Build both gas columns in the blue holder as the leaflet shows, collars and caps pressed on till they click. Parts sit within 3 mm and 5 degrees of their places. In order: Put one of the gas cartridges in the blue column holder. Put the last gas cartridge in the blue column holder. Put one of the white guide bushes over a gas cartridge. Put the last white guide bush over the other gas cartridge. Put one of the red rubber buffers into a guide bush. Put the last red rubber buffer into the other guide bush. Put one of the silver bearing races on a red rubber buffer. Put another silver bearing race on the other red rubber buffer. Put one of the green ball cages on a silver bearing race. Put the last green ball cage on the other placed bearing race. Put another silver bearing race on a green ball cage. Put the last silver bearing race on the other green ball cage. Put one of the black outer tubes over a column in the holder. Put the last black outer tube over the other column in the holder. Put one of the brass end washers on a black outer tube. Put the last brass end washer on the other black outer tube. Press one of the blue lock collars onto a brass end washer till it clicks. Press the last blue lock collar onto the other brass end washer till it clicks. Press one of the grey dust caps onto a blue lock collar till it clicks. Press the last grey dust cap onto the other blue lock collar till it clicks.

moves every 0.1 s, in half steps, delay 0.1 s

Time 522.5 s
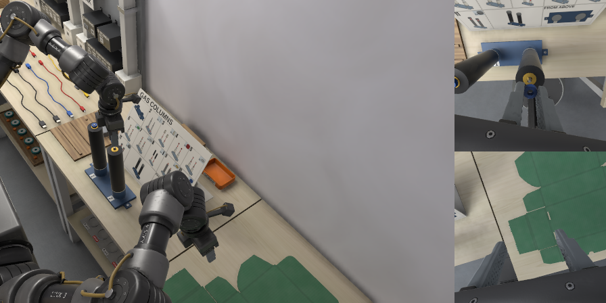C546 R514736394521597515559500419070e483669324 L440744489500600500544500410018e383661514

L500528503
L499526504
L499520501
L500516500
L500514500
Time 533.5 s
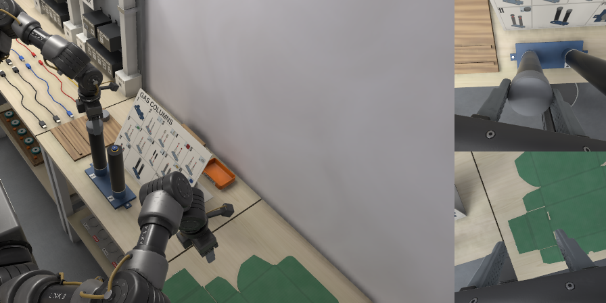C546 R514735394521596515559500419070e483669324 L419755514501600500544500410056e361669534

L497504503
L497492503
L499488501
hold
hold
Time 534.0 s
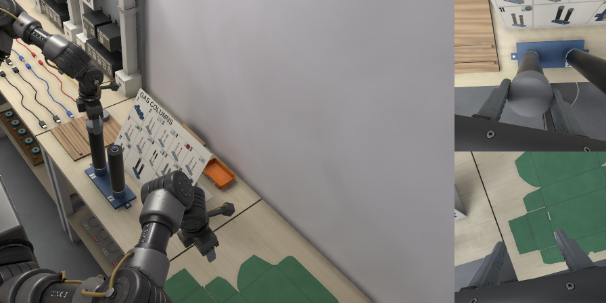C546 R515736394521597515559500419070e483669324 L419755515500600499543500410055e361669533

hold
hold
hold
L499494499500500500513
hold
hold
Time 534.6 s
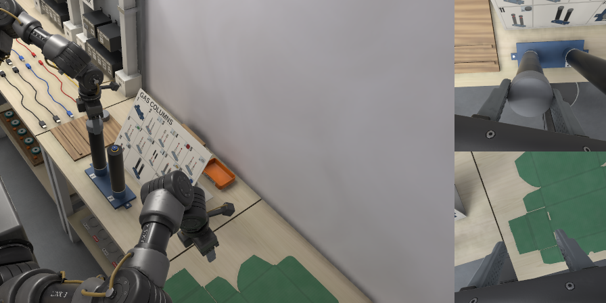C546 R515736394521597515559500419070e483669324 L419754515500600500543500410055e361669533

hold
hold
hold
L500488503
L500464500
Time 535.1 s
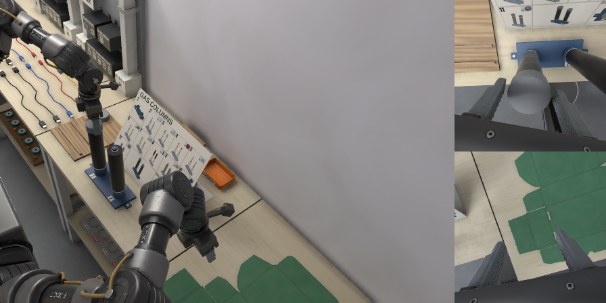C546 R515736394521597515559500419070e483669324 L418753514500600500543500410068e361669533

L497438511
L492420535e469454468
L488430562e465454467
L483458583e472476483
L482502590e483506511
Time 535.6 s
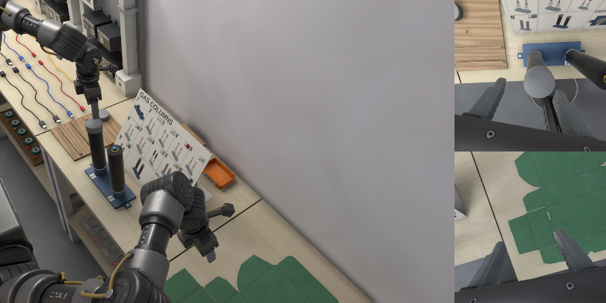C546 R515736394521597515559500419070e483669324 L417738521500600500543500410068e355660528

L482548587e491530531
L485576582e496552545
L485584579
L485584579
L485584576
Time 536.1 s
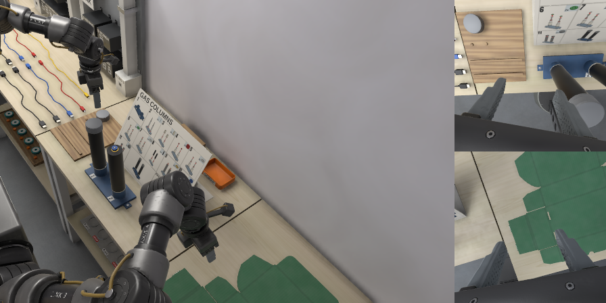C546 R515736394521597515559500419070e483669324 L413749543500600499543499410068e352669535

L485586576
L486584575e499568540
L486584578e501574538
L486584578e505570531
L485584576e508572528
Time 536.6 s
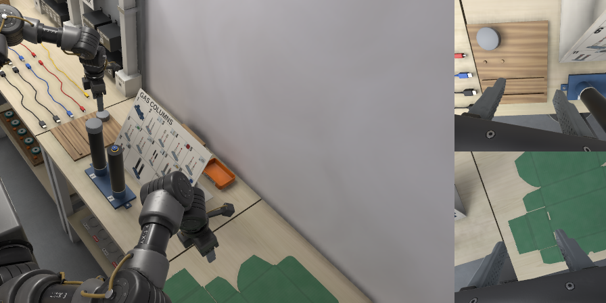C546 R515736394521597515559500419070e483669324 L410771563500600499543499410068e353685545

L485584576e509576527
L486582575e515576521
L489580575e522574514
L489572566e525564509
L491556551e524548505
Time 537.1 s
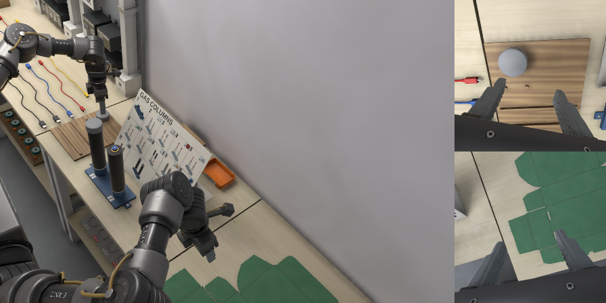C546 R514736394521597515559500419070e483669324 L406793583500600499544499410068e358704551

L495534532e516530502
hold
L501502501
hold
hold
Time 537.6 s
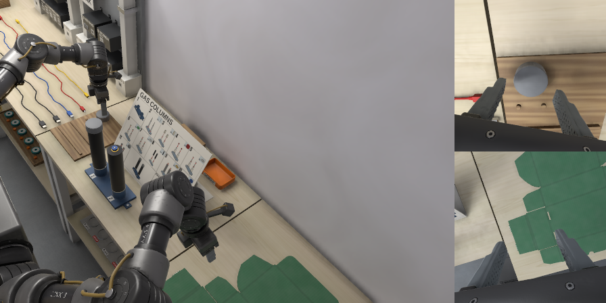C546 R515736394521597515559500419070e483669324 L405801591500600500543500410068e362711551

L500522500
L500544500e501536504
L500554500e500542506
L500548500e503536503
L501530499
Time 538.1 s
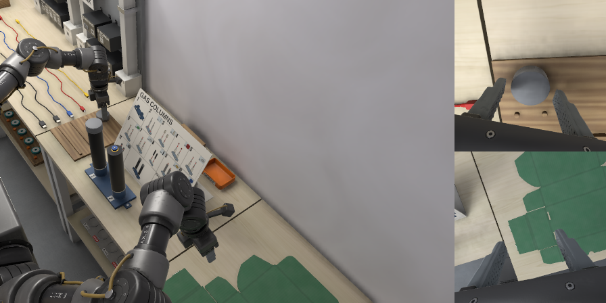C546 R515736394521597515559500419070e483669324 L405808591500600500543500410068e362717552

hold
hold
L499498499500500500460
L500500500500500500460
L500500500500500500460
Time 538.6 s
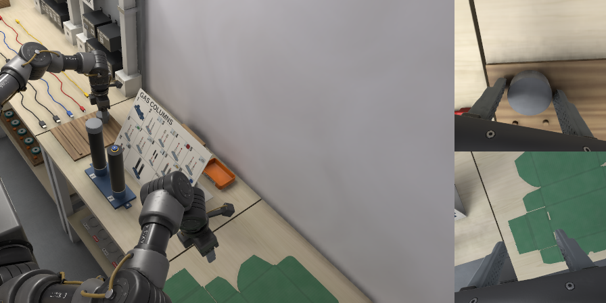C546 R515736394521597515559500419070e483669324 L405812591500600500543500410062e362719552

L500500500500500500490
L500500500500500500490
L500500500500500500490
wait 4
L502478493
L510454482
L523436458
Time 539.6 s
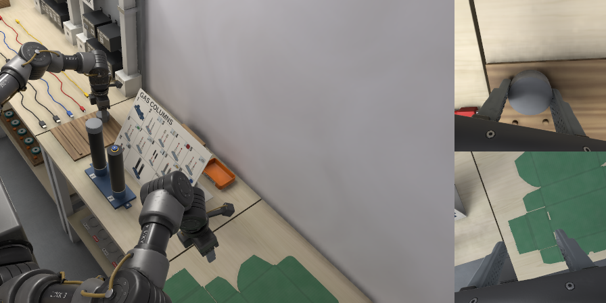C546 R515736394521597515559500419070e483669324 L405811590500600500543500410054e362719552

L534430434
L541426421
L544426421
L545428420e514440483
L544426419e520432478
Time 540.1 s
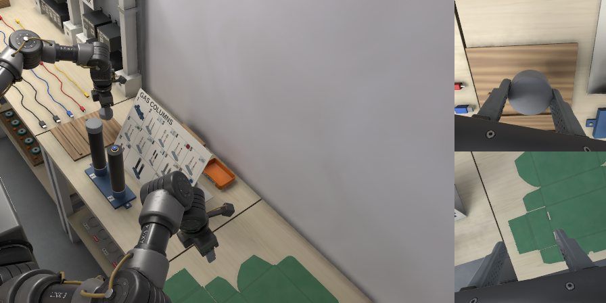C546 R514736394521597515559500419070e483669324 L414793574500600500543500410054e360707551

L544424419e524432474
L544426419e527436471
L544426419e530432465
L542428420e530438462
L542426420e533436457
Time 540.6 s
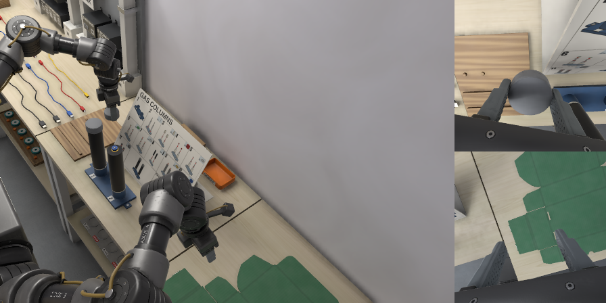C546 R515736394521597515559500419070e483669324 L425773553500600500543500410054e366690544

L544426419e535436452
L541428416e535442452
L538436413e529446450
L534444406e526446447
L528448400e526454449
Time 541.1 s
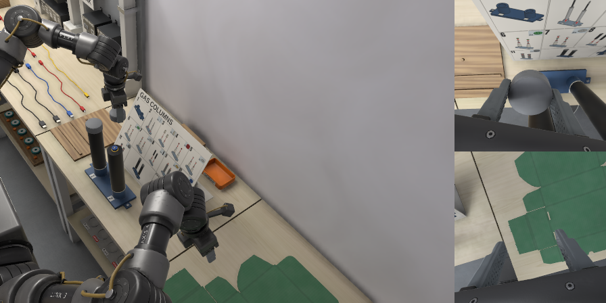C546 R515736394521597515559500419070e483669324 L435755532500600500544500410054e374674532

L521458396e523468458
L516466390e521466455
L510478393e519466454
L506484397e519472459
L500494414
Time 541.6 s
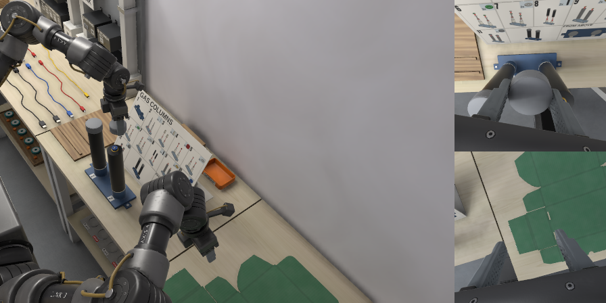C546 R515736394521597515559500419070e483669324 L440745504500600500543500410054e380663519

L498498435
L499500465
hold
L500500500
hold
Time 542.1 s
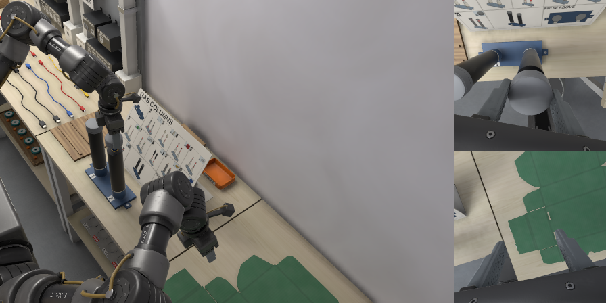C546 R515736394521597515559500419070e483669324 L440744490500600500543500410054e383661514

L500502500
L500512500497500506500
L503524500494500514500
L504530501491500517500
L506528500493500515500
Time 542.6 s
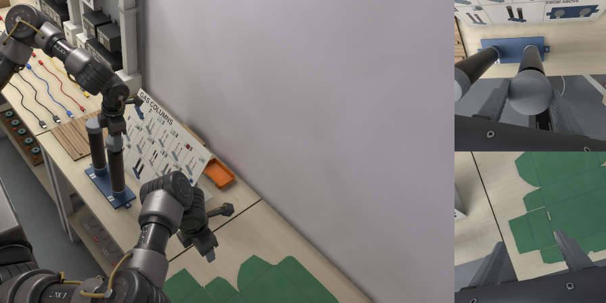C546 R514735394521597515559500419070e483669324 L440747490494600497543500410054e385663514

L503522500
L499516499
L493508498500500500500
L490504496
L493502498503500494500
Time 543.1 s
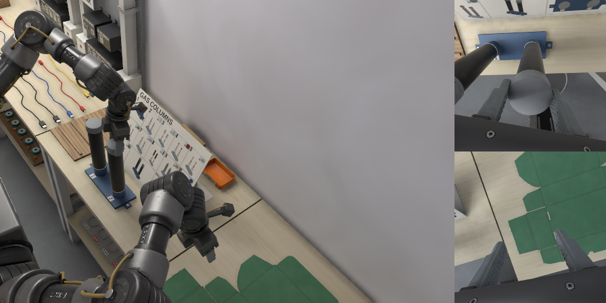C546 R514736394521597515559500419070e483669324 L440752490488599495544500410054e390667514

L496502499504500487500
L497504500507500485500
L497506500507500485500
L500508500504500490500
L503510500
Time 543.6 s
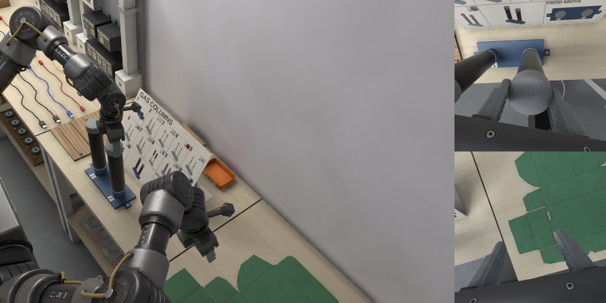C546 R514736394521597515559500419070e483669324 L440753489500600500544500410054e386666517

L503514503
L503516503
L500520503
L499524504
L500524503
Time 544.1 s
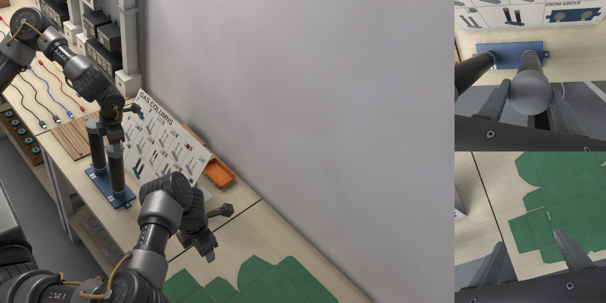C546 R514735394521596515559500419070e483669324 L440754489500600500544500410055e386667518

L500520503
L500506503
L500492503
L500488503
hold
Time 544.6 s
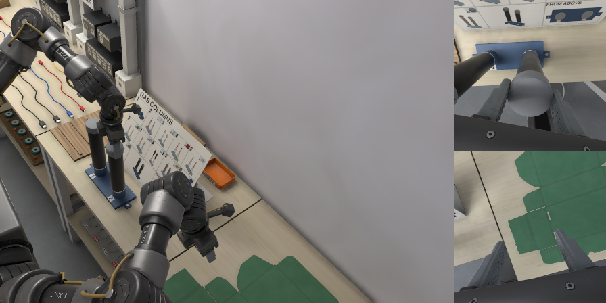C546 R515736394521597515559500419070e483669324 L440754490500600499544500410054e386668518

hold
hold
hold
hold
L499494499500500500514
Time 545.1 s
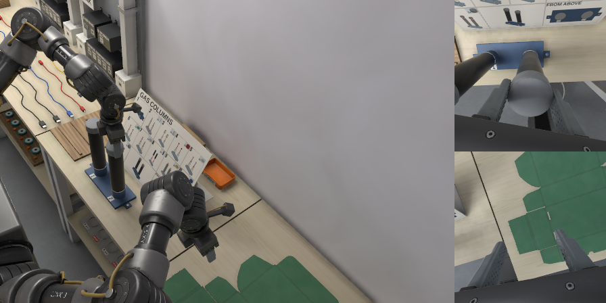C546 R515736394521597515559500419070e483669324 L440754490500600500544500410054e386667518

hold
hold
hold
L499492501
L500470503e487478487
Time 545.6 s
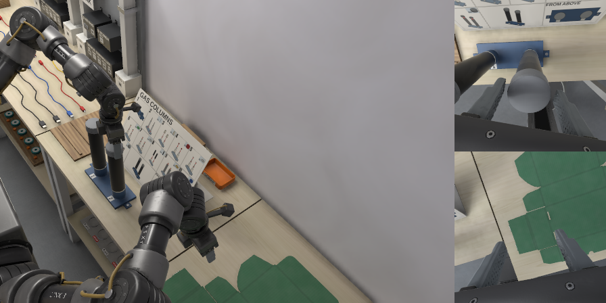C546 R514736394521597515559500419070e483669324 L440753490500600500544500410068e386667518

L490446510e472466485
L468428525e448460495
L448422542
L437422553
L431430558e410456496
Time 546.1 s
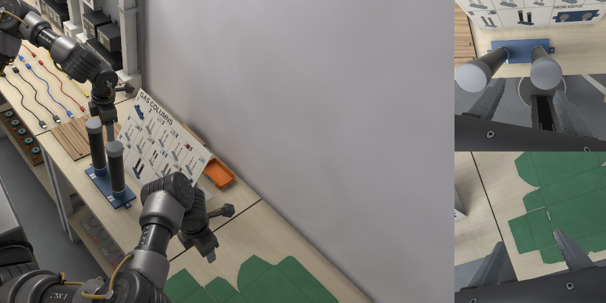C546 R515736394521597515559500419070e483669324 L433737496500600500544500410068e375659517

L428442561e408460494
L430458557e419476503
L441478549e438494510
L458494538
L480500519
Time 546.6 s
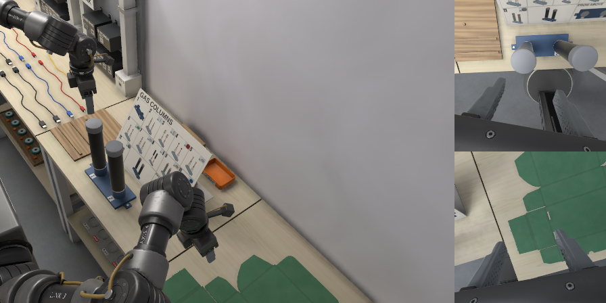C546 R514736394521597515559500419070e483669324 L416726510500600499544499410068e353652519

L494500506
hold
hold
hold
hold
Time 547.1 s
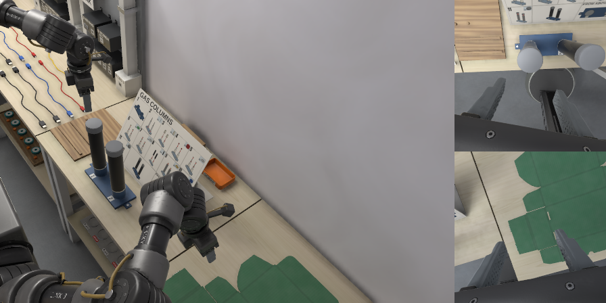C546 R515736394521597515559500419070e483669324 L415726512500600500543500410068e351652519

hold
L500500500
L500500500
hold
hold
hold
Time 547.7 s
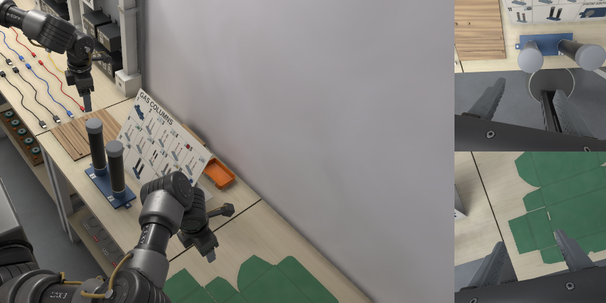C546 R515736394521597515559500419070e483669324 L415726512500600500544500410068e351652519

hold
hold
hold
hold
hold
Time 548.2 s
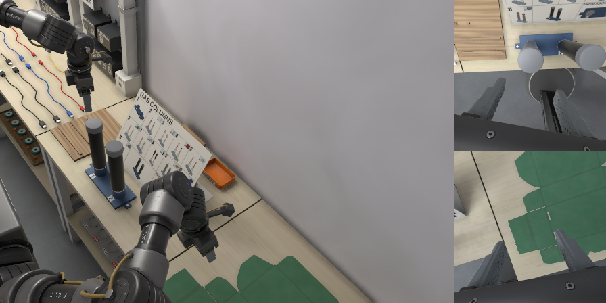C546 R515736394521597515559500419070e483669324 L415726512500600500544500410068e351652519

done
